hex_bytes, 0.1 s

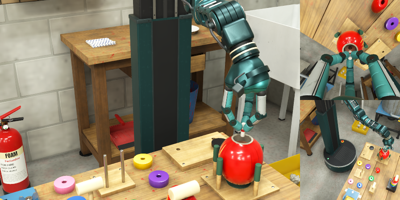R 208 434 808, 0 100 0, -57 0 82, 5, tips 0 -10 152, 9 5 152, -10 6 152. Base. Camera 604, -1 42 91, 100 2 0

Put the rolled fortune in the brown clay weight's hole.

8057FE846800800800FFF800800800800800800800800800800800800
